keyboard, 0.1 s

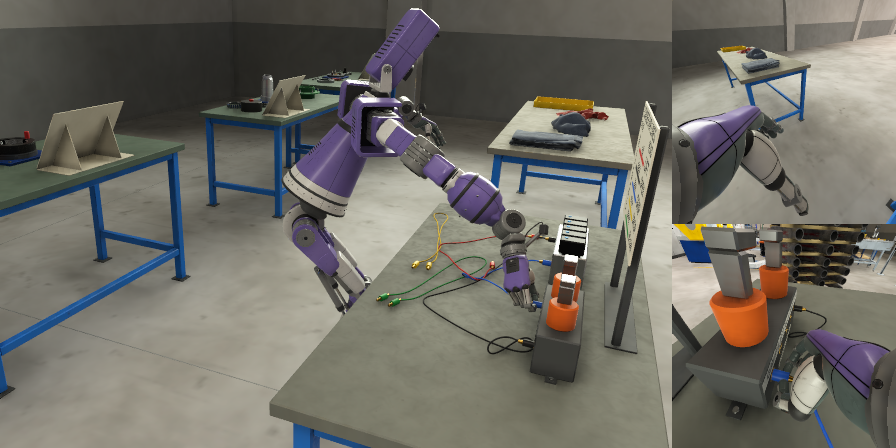R 517 701 1309, 46 88 -14, -45 10 -88, 3, tips 18 34 106, 19 58 108, 7 45 63, -10 44 56. L 449 559 2505, 39 87 -31, -62 0 -79, 96, tips 15 12 123, 21 -106 124, 4 -106 125, -13 -107 122. Base. Camera 739, 1 35 94, 100 -3 0

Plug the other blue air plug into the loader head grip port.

R> x3 thumb 0 -7 4 index -1 7 6
